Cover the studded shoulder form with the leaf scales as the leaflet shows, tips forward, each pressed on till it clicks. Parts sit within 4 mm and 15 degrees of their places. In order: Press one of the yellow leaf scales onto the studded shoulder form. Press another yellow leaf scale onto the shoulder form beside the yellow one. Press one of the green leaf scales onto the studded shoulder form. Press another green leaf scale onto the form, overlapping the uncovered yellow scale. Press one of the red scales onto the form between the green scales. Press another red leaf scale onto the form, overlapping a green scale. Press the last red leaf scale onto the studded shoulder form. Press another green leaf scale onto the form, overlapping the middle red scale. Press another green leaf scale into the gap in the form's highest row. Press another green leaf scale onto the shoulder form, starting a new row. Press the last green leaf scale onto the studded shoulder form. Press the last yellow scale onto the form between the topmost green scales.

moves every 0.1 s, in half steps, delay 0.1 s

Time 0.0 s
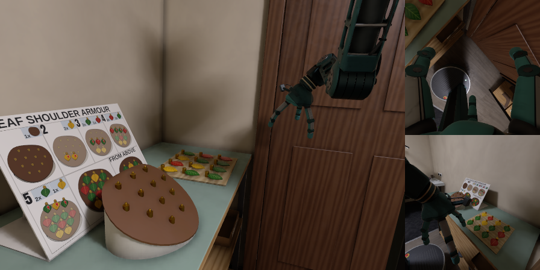C513 R589539483500595531600500500148t500416653i573542653m427542653e590497403

hold
R496496501502498499500t500506500i495497500m505497500
R489492498503496498500t500512500i490494500m510494500
R471486495506492498500t500511500i490494500m510494500
R448484493511484498500t500509500i491495500m509495500
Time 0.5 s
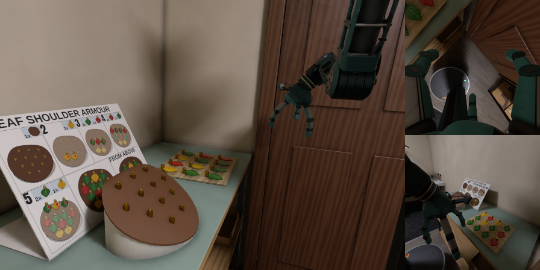C513 R585536483500594534600499504127t500428653i562536653m438536653e589497402

R424482490514476496500t500506500i491495500m509495500
R406480485517470496500t500505500i491495500m509495500
R394478476517468496500t500505500i491495500m509495500
R392478470518466498500t500507500i491495500m509495500
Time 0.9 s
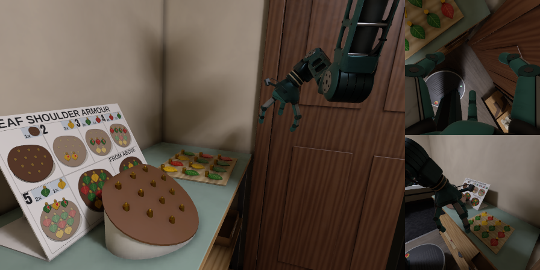C513 R569533480496590543598495521109t500434653i553531653m447531653e584499396

R393480465518464498500t500508500i490494500m510494500
R397480460516464499500t500508500i490494500m510494500
R399480456517464501500t500508500i490494500m510494500
R402480449517464501500t500508500i490494500m510494500
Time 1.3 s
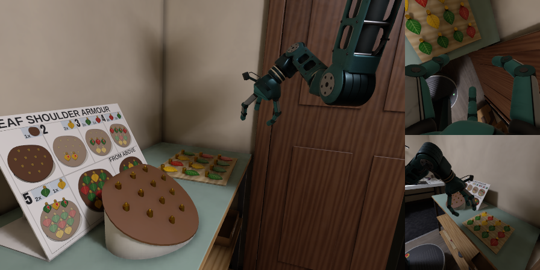C513 R547528473485585551589489544084t500444653i541524653m459524653e580500389

R406482444516464502500t500508500i489494500m511494500
R407480439514462503500t500509500i489494500m511494500
R410482435514462503500t500512500i490494500m506496500
R415484432511464502500t500512500i495497500m505497500
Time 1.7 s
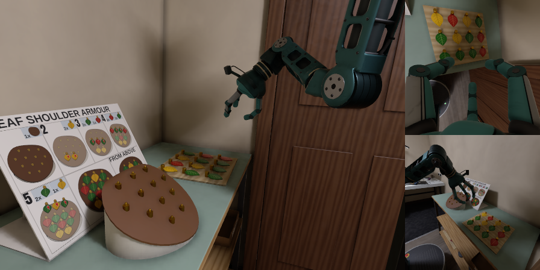C513 R525524458469578555573483566055t500458653i528516653m471517653e579501383

R419486427511462502500t500513500i497498500m504498500
R421486423512462504500t500506498i492495497m509495497
R425488418510462505500t500520492i474485486m527484486
R429490413509462503500t500502499i499499499m502499499
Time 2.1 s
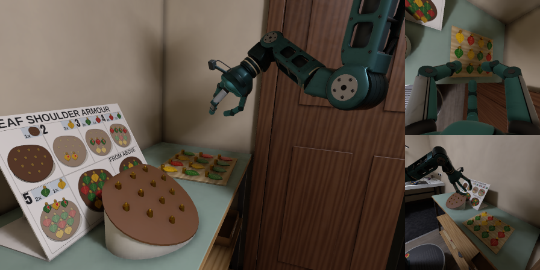C513 R508521442454573550554478581018t500476649i512507646m488507646e580501379

R435492411509462503500t500512497i491495496m510494496
R437494407509460503500t500494504i515508507m485508507
R442496407508460505500i511506504
R445498405507460503500
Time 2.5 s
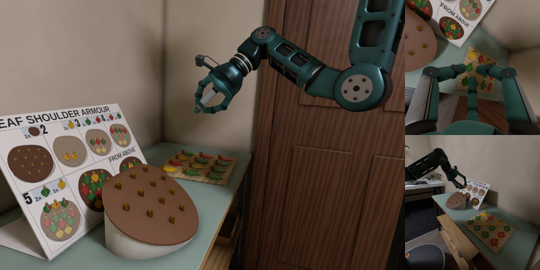C513 R495520423440569541531473591037t500472652i523513652m477513652e582501376

R452502400505460504500m495503501
R455504398505460504500
R461506396504462502500
R464506394506462501500
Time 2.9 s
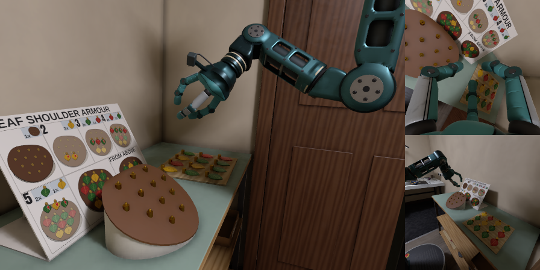C513 R486521401430566526506469595042t500471653i525515652m474515653e582501376

R469510394504460502500
R473514393504460502500
R479516392503460501500
R486518390503462501500
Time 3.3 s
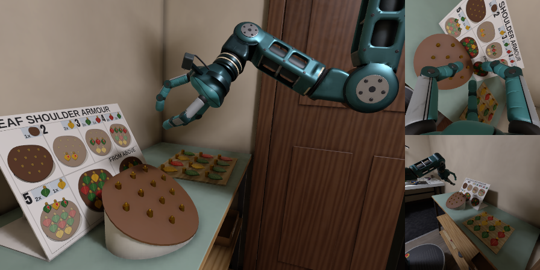C513 R481523378425565507480466592042t500470653i525515652m474515653e582501376

R491518391503462501500
R497522392502462499500
R501524392503462498500
R504526392503462498500
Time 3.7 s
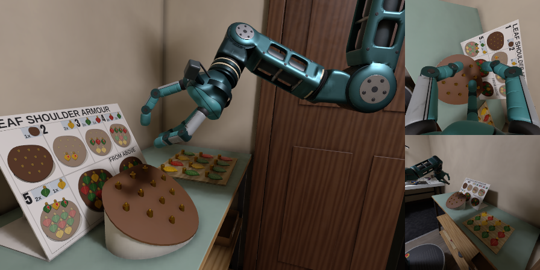C513 R480527358425566492459464584042t500470653i525515652m474515653e580501376

R508526392502462496500
R515528392502462496500
R522530395502464496500
R528532396502464496500
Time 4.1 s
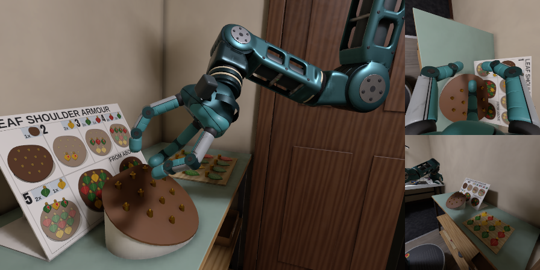C513 R484534333432568473436463568042t500470653i525515652m474515653e576501375

R531534398502464496500
R535534400502464496500
R542534403504464495500
R544534407504466495500
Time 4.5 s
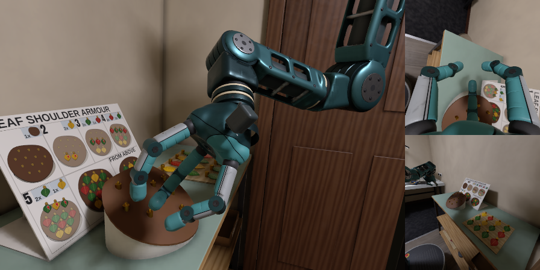C513 R491540315441570460422464551042t500470653i525515652m474515653e572501371

R550536408505466492500
R555536409505466492500
R558534417506466494500
R558532424506468494500
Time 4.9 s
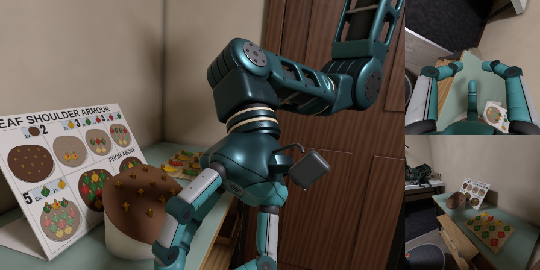C513 R502548296455574451411466530042t500470653i525515652m474515653e567499366

R552528437506474494500
R545524452504480495500
R533518466502484496500
R522512479501488497500
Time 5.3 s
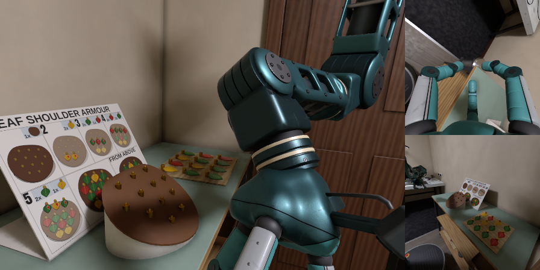C513 R512554284466577447406468514042t500470653i525515652m474515653e565498361

R511504488
hold
hold
hold
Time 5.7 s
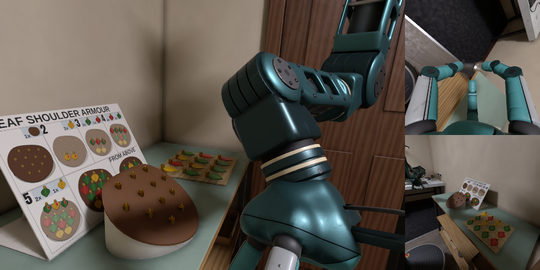C513 R513554283467577446406468512042t500470653i525515652m474515653e565498360

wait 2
B500500495
B500500487
B500500477
R499500503 B500500469
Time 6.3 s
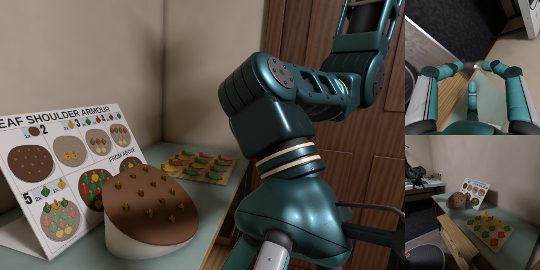C513 R510554287465577447407468516042t500470653i525515652m474515653e565498361

B500500460
B500500452
B500500444
R498500501 B500500438
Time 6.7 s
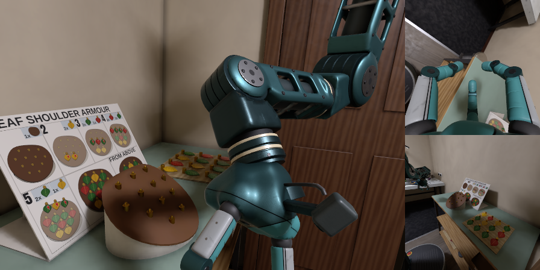C513 R499554301458577453410468529042t500470653i525515652m474515653e564498366

B500500432
B500500427
B500500422
B500500418
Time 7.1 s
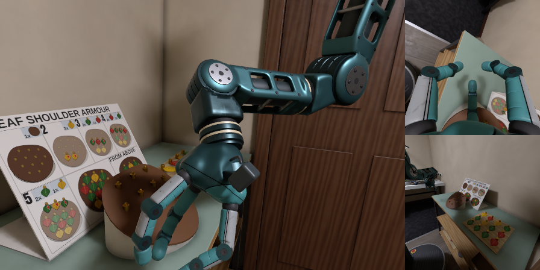C513 R487554324449577463418469548042t500470653i525515652m474515653e564498374

B500500415
B500500413
B500500412
B500500412
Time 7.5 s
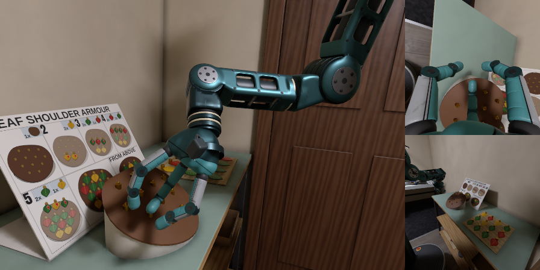C513 R479554354441577477432469566042t500470653i525515652m474515653e567498383

B500500413
B500500414
B500500417
B500500422
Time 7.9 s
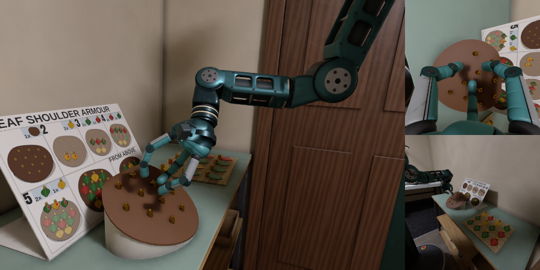C513 R479554380438577490448469579042t500470653i525515652m474515653e571498391

B500500427
B500500431
B500500438
B500500445
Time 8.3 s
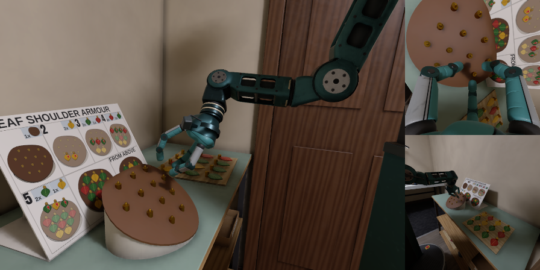C513 R484554404437577502465469588042t500470653i525515652m474515653e576498396

B500500452
B500500460
R500500498 B500500469
B500500478
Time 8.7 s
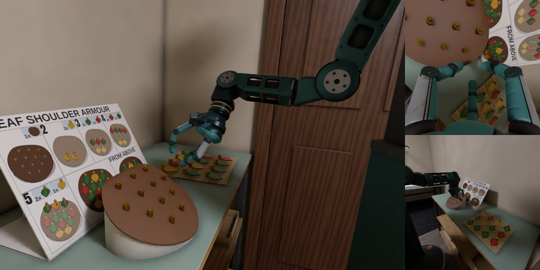C513 R489554418438577510476469592042t500470653i525515652m474515653e579498399

B500500486
R500500498 B502500495
B512500500
B528500501
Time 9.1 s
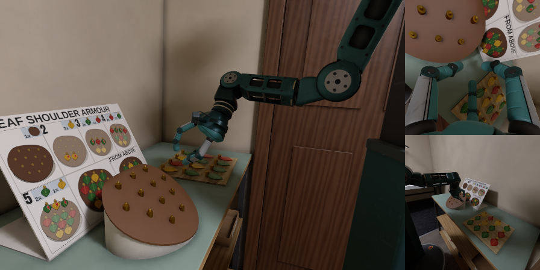C513 R490554420438577512478468592042t500470653i525515652m474515653e580498401

B544500500
B552500500
B552500500
B545500500
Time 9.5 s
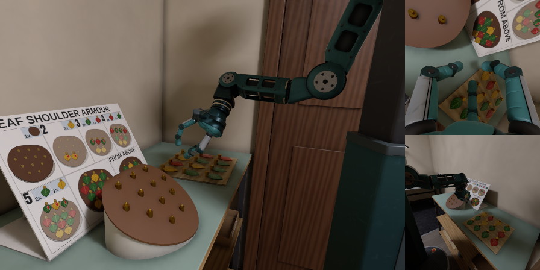C513 R490554444438577511478469592042t500470653i525515652m474515653e580498420

B531500500
hold
B502500500
hold
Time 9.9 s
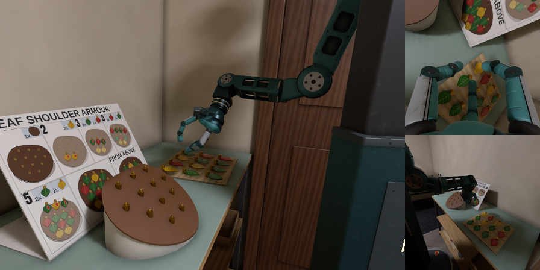C513 R490554449438577511478469592042t500470653i525515652m474515653e580498428

B502500500
B503500500
B505500500
B506500500
